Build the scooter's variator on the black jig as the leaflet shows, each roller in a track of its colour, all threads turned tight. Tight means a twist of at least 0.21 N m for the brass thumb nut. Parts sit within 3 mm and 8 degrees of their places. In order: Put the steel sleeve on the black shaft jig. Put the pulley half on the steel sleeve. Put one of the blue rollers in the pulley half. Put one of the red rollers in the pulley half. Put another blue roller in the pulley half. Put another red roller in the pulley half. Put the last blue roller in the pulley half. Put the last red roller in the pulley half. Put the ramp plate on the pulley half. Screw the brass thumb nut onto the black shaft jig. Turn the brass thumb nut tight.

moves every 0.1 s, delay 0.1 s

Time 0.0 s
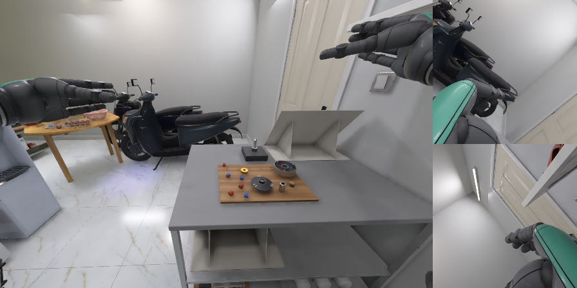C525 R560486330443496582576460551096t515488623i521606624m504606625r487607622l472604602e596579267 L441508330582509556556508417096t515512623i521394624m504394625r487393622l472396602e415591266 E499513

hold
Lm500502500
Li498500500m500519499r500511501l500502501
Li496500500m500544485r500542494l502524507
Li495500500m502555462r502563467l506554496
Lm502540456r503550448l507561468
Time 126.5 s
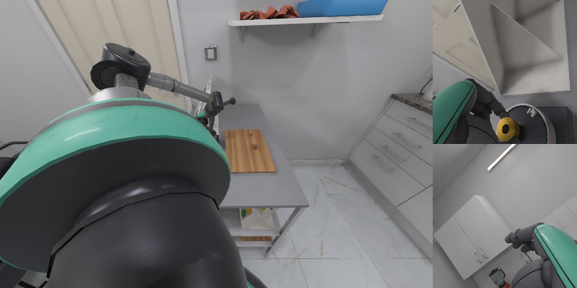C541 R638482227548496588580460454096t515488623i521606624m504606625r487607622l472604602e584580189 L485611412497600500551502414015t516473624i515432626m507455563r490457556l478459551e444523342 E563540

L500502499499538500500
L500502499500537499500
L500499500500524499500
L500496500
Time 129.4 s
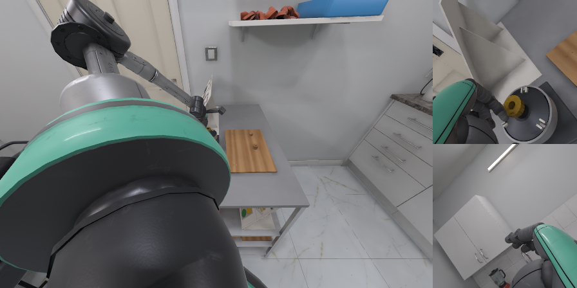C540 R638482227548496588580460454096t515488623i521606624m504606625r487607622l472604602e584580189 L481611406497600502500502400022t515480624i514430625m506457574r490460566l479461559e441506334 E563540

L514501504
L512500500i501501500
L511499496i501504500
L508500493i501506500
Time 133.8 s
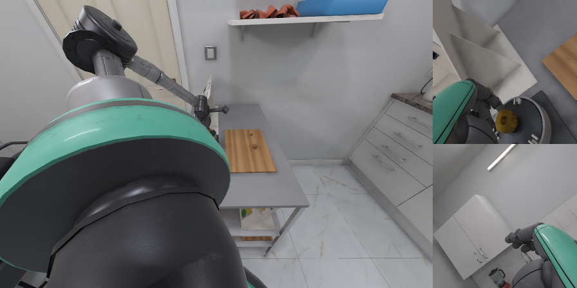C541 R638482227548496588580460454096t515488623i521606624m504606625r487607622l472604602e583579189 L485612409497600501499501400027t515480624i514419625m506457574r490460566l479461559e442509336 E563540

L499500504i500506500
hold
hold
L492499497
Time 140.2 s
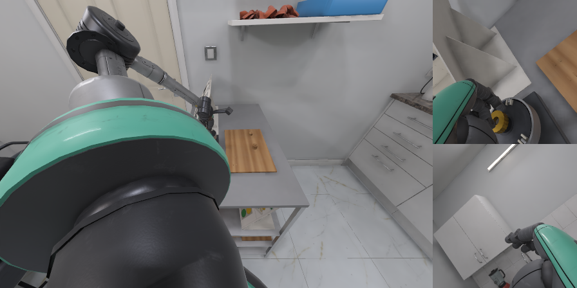C541 R638482227548496588580460454096t515488623i521606624m504606625r487607622l472604602e584579189 L489613406497600502499502400028t515480624i514417626m506457574r490460566l479461559e443509336 E563540

L509500507i501513499
L500500516i500509499
L490500520i500501500
L483500513i499498500
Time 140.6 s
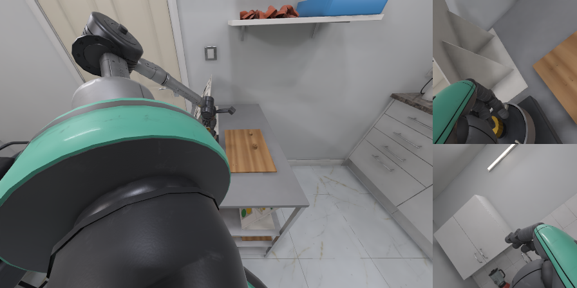C541 R638482227548496588580460454096t515488623i521606624m504606625r487607622l472604602e584579189 L491613409497600501499501400022t515480624i516429625m506457574r490460566l479461559e444512338 E563540

L482499503
L488498499i500498500
hold
hold
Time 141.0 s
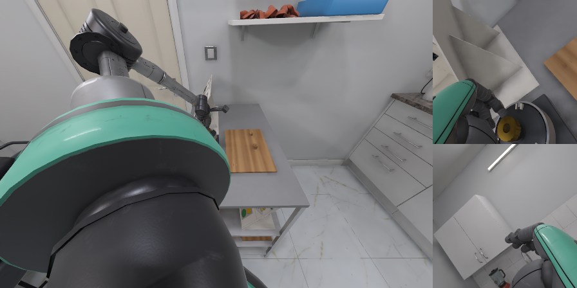C541 R638482227548496588580460454096t515488623i521606624m504606625r487607622l472604602e584579189 L485613412497600501499501400023t515480624i515427625m506457574r490460566l479461559e444510337 E563540

hold
L497500499
L495500497
L499499492
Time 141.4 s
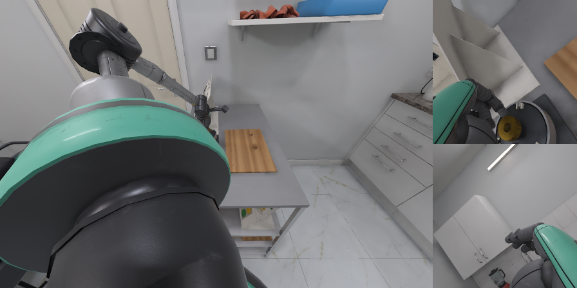C541 R638482227548496588580460454096t515488623i521606624m504606625r487607622l472604602e584579189 L484613411497600502499502400023t515480624i515427625m506457574r490460566l479461559e443510337 E563540

L505499489
L510500491
L513500493i500505500
L514500491i501508500
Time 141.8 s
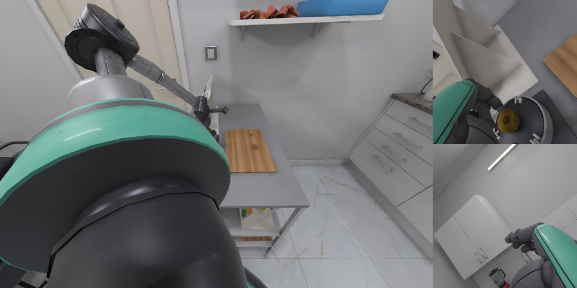C541 R638482227548496588580460454096t515488623i521606624m504606625r487607622l472604602e584579189 L485613409497600502500502400026t515480624i514420625m506457574r490460566l479461559e443509336 E563540

L512500489i501511500
L512500495i501513499
L510500504i501514499
L500500514e499510504
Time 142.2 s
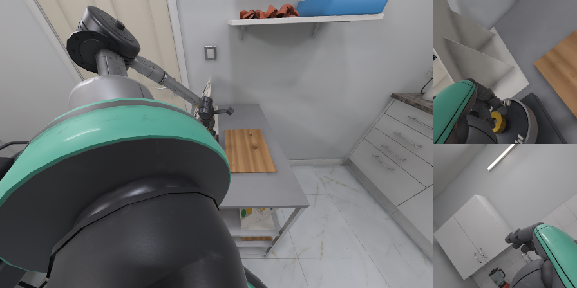C541 R638482227548496588580460454096t515488623i521606624m504606625r487607622l472604602e583579189 L490613406497600502499502400024t515480624i515426626m506457574r490460566l479461559e443510337 E563540

L489501518i500498500
L480501511i499495500
L478500500
L488498492
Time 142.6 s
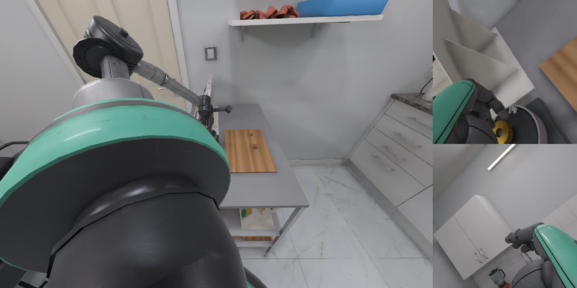C541 R638482227548496588580460455096t515488623i521606624m504606625r487607622l472604602e584580189 L487613412497600501499501400022t515480624i515429625m506457574r490460566l479461559e443512337 E563540

L501498488i500499500
L509499490
L513500493
L514501491i502508500
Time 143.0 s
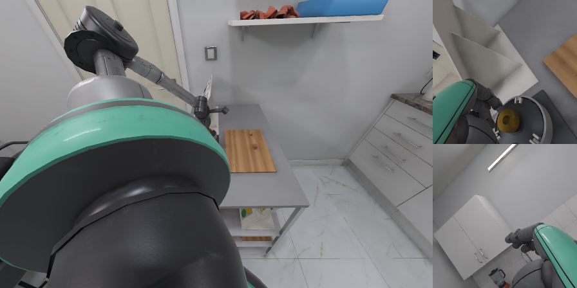C541 R638482227548496588580460454096t515488623i521606624m504606625r487607622l472604602e584580189 L485613409497600502500502400026t515480624i514420626m506457574r490460566l479461559e442509336 E563540

L513500489i502511500
L513500494i502513499
L511500504i501514499
L501500514i500507499
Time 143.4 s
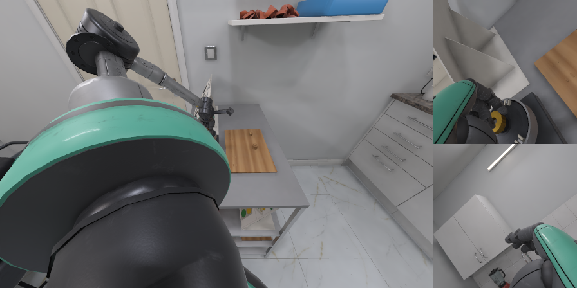C541 R638482227548496588580460454096t515488623i521606624m504606625r487607622l472604602e583580189 L490613406497600502499502400024t515480624i516426626m506457574r490460566l479461559e442511337 E563540

L489500518i499498500
L483499513499496498500i499495500
L484498504498489497500
L490498500499474498500
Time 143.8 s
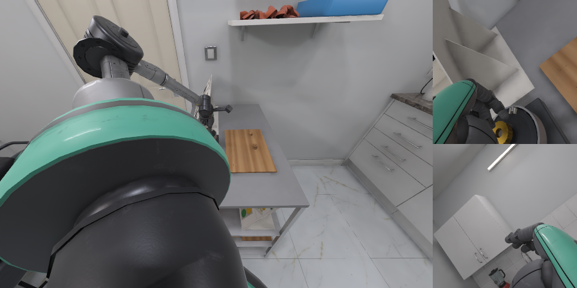C541 R638482227548496588580460455096t515488623i521606624m504606625r487607622l472604602e584580189 L488613412498600501501501400022t515480624i515429625m506457574r490460566l479461559e443512338 E563540

L496498499500460500500
L500500499501453501500
L501501500501455501500
L500501500500471501500
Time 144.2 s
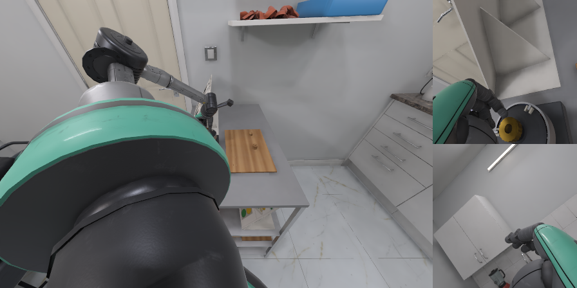C541 R638482227548496588580460454096t515488623i521606624m504606625r487607622l472604602e584580189 L485612412500600500549500413023t515480624i515427625m506457574r490460566l479461559e444519341 E563540

hold
L499499499500498500500
hold
hold
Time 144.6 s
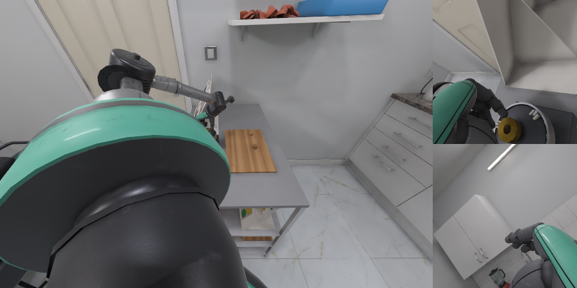C541 R638482227548496588580460454096t515488623i521606624m504606625r487607622l472604602e584580189 L485612412500600500570500429023t515480624i515427625m506457574r490460566l479461559e446526343 E563540

L501500500
hold
hold
L501500501
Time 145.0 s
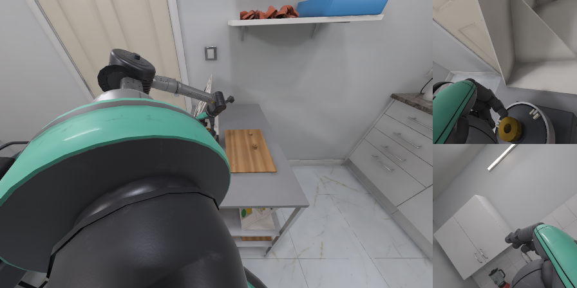C541 R638482227548496588580460454096t515488623i521606624m504606625r487607622l472604602e583580189 L485612412500600500570500429023t515480624i515427625m506457574r490460566l479461559e446526343 E563540

hold
hold
hold
L499500499500496500500t500495500i500504500
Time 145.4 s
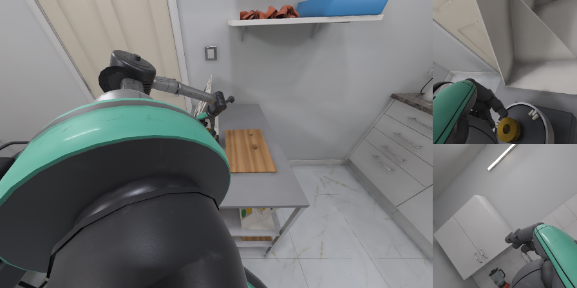C541 R638482227548496588580460454096t515488623i521606624m504606625r487607622l472604602e584580189 L485612412500600500570500429023t515480624i515427625m506457574r490460566l479461559e446526343 E563540

L498499499500493500500
L499499499500495500500t500495500
L500500499500498500500t500496500i500504500
Lt500501500i500504500
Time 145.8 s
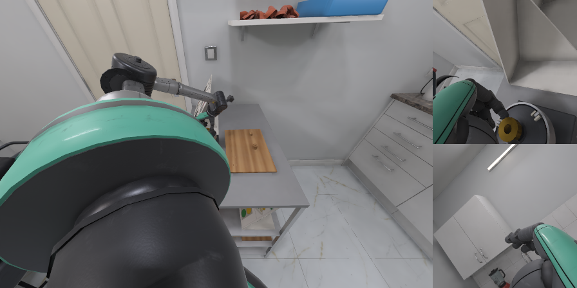C541 R638482227548496588580460454096t515488623i521606624m504606625r487607622l472604602e584580189 L485612412500600500574500433017t515476624i515430625m506457574r490460566l479461559e446528343 E563540

Li500501500
Lt501486497i501512497m500500499r500499498l500500499
L500500500500502500500t503471490i504526490m500500497r500500497l500500497
L500500500500510500500t504461484i506535484r500500497l501500497
L500499501500518500500m500500497r500500497
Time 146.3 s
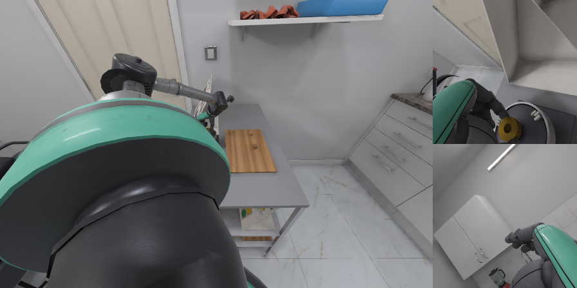C541 R638482227548496588580460454096t515488623i521606624m504606625r487607622l472604602e584580189 L485613412500600500574500433014t515473624i516433625m506457573r490460565l478461558e446528343 E563540

L500499501500522500500i506535484m500500497r500500497l501499498
L500499501500522500500m500500497r500500497l500499498
L500499501500522499500m500500497r500500497l500500498
L500499501500521499500m500500497r500500497l500500498
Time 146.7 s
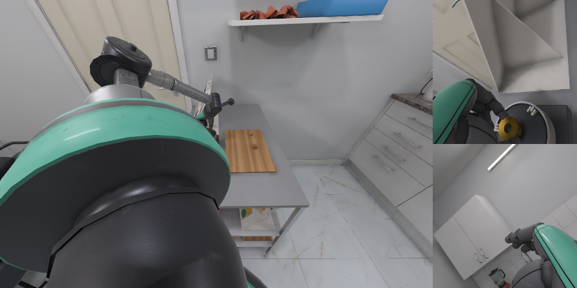C541 R638482227548496588580460454096t515488623i521606624m504606625r487607622l472604602e584580189 L485613412500600500552500415013t517473624i515434625m506456569r490460561l479460555e445519341 E563540

L501499501500520500500
L501499501500519500500t499463483m500500497r500499498l500499498
L501499501500512500500
hold
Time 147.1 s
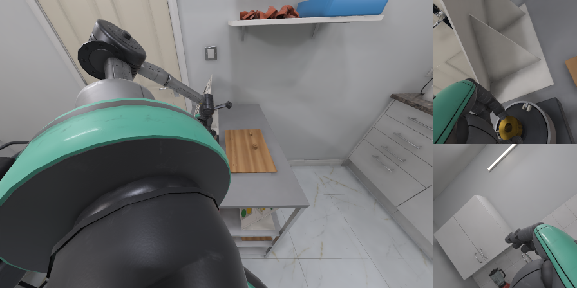C541 R638482227548496588580460454096t515488623i521606624m504606625r487607622l472604602e584580189 L485613412500600499525500403012t520473624i515434625m506456565r490460558l479460553e444513339 E563540

Lt497464484m500499498r499499499l500499499
hold
hold
L500500500500500500500t496464484m500499500r500499499
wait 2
Lt495464484i507535483r500499499
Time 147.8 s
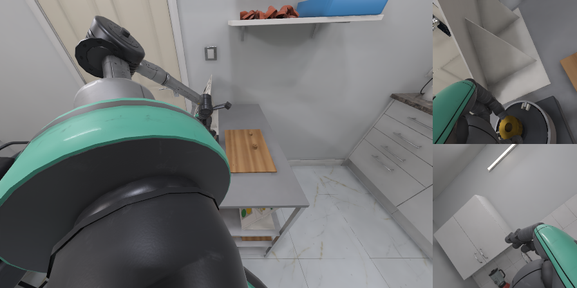C541 R638482227548496588580460454096t515488623i521606624m504606625r487607622l472604602e584580189 L484613412499600499523500403013t520472624i515434625m506455563r490458556l478458551e444513338 E563540

L500500500500500500500
hold
Lt494464484i507536483
hold
Lt497474491i505526490
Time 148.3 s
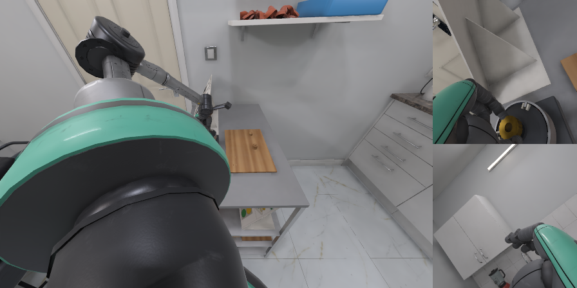C541 R638482227548496588580460454096t515488623i521606624m504606625r487607622l472604602e584580189 L484613412499600499523500403013t520472624i515434625m506455563r490457556l478458551e444513338 E563540

Lt498492498i501508498
Lt501501500i500499500
Lt500501500i499499500
Lt499501500i500499500
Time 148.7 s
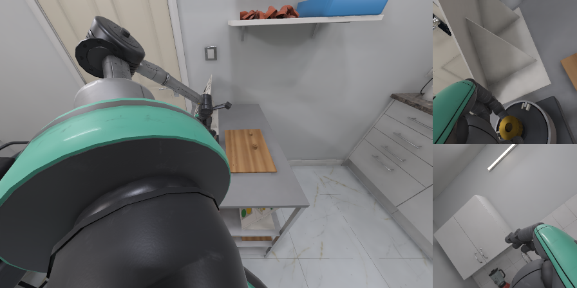C541 R638482227548496588580460454096t515488623i521606624m504606625r487607622l472604602e584580189 L484613412499600499523500403016t521474624i515432625m506455563r490457556l478458551e444513338 E563540

Lt499502500i500498500
Lt498508500i500494500m500501502r500501502l500501501
Lt496508500i500493500m500502506r500501504l501502503
Lt496504500i500496500m500502507r500502507l501502506
Li501500500m500501507l500500504
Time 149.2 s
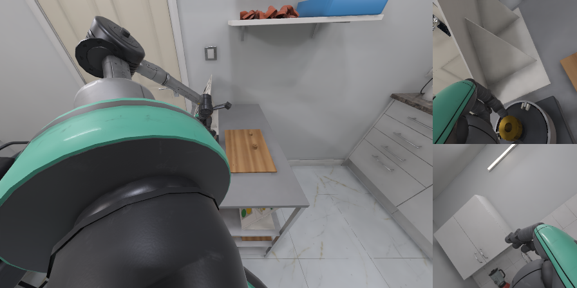C541 R638482227548496588580460454096t515488623i521606624m504606625r487607622l472604602e584580189 L484613412499600499523500403025t519481624i515426625m506456565r490458558l478459552e444513338 E563540

Lt498499500i500501500m500500505r500500502l500501503
Lm500499504r500500502l500500502
Lr500500502
Ll500500502
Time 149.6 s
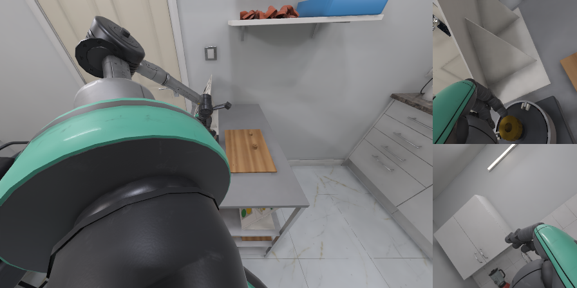C541 R638482227548496588580460454096t515488623i521606624m504606625r487607622l472604602e584580189 L484613412499600499523500403025t515481624i515425625m506457573r490459563l478461557e444513338 E563540

Lr500500502
hold
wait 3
L499499499500501499500
hold
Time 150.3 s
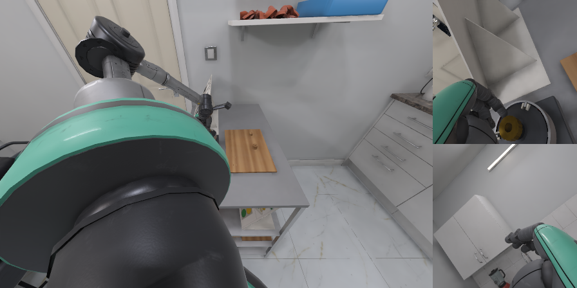C541 R638482227548496588580460454096t515488623i521606624m504606625r487607622l472604602e584580189 L484613412499600499522500403025t515481624i515425625m506456574r490459566l478461559e444513338 E563540

hold
hold
L501490501t500504500i500496500
L502480501t500510500i500491500
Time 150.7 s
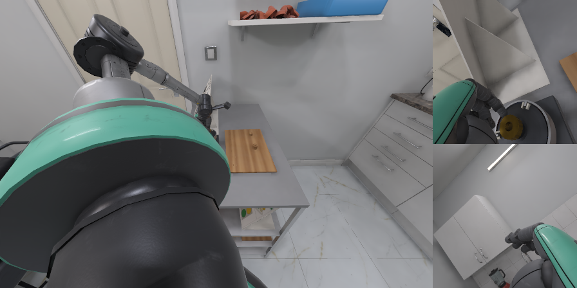C541 R638482227548496588580460454096t515488623i521606624m504606625r487607622l472604602e584580189 L484612411500600499522499402025t515481624i515425625m506456574r490459566l478461559e444512338 E563540

L501468497i500491500
L500461490
L499459479
L499463470
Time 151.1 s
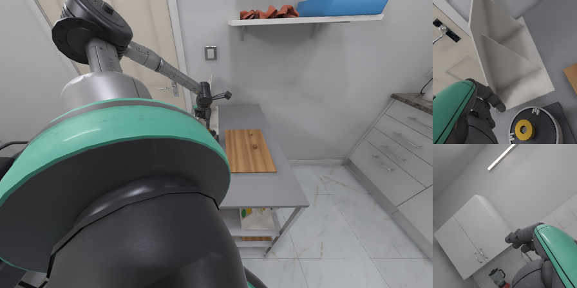C541 R638482227548496588580460454096t515488623i521606624m504606625r487607622l472604602e584580189 L484598409500600500522500402039t515490624i515416625m506456574r490459566l478461559e443504333 E563540

L498467467
L498470468
L498477474e486488476
L499485482e483499484
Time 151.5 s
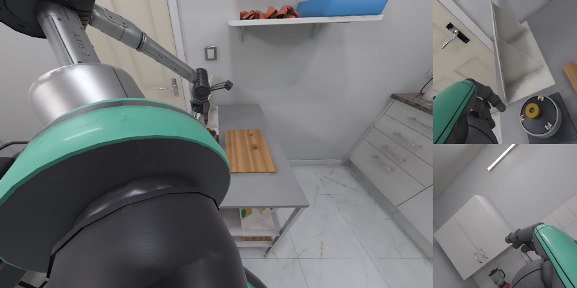C541 R638482227548496588580460454096t515488623i521606624m504606625r487607622l472604602e583580189 L483585396500600500522500402040t515491624i515416625m506456574r490459566l478461559e440491322 E563540

L500493491e488503493
hold
hold
hold
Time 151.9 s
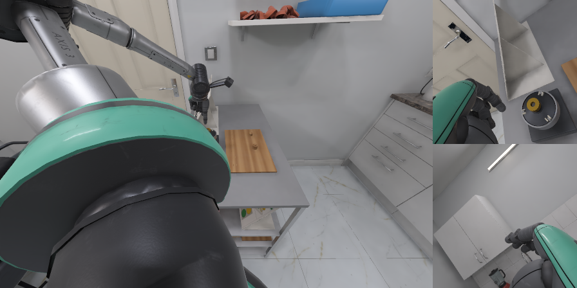C541 R638482227548496588580460454096t515488623i521606624m504606625r487607622l472604602e584580189 L483582392500600500522500402040t515491624i515416625m506456574r490459566l478461559e435491317 E563540

hold
hold
hold
hold
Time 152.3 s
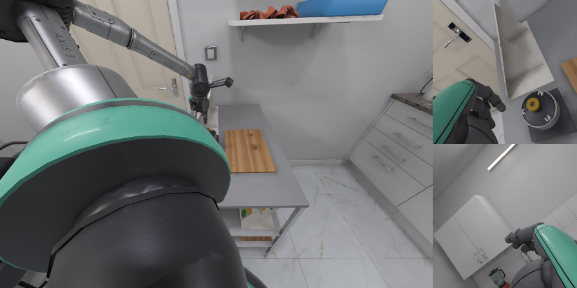C541 R638482227548496588580460454096t515488623i521606624m504606625r487607622l472604602e583580189 L483582392500600500522500402040t515491624i515416625m506456574r490459566l478461559e435491317 E563540

hold
hold
hold
hold
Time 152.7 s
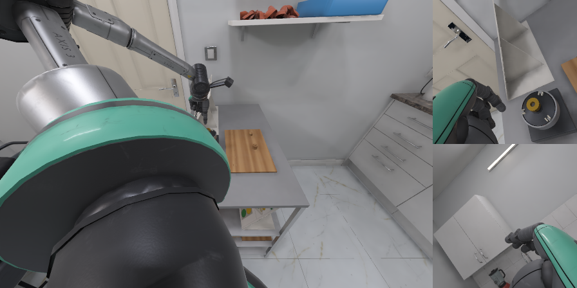C541 R638482227548496588580460454096t515488623i521606624m504606625r487607622l472604602e583580189 L483582392500600499522499402040t515491624i515416625m506456574r490459566l478461559e435491317 E563540

done
